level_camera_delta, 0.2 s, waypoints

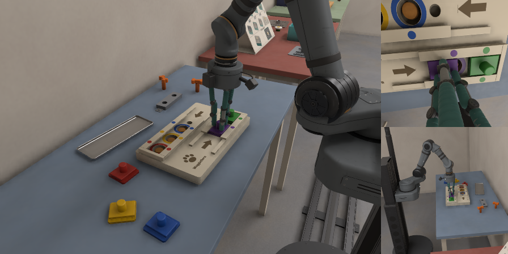R 94 495 800, -2 100 0, -13 0 99, 26. Base. Camera 555, 0 54 84, 100 0 0

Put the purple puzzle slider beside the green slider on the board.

R509500514501500499500 B500500500
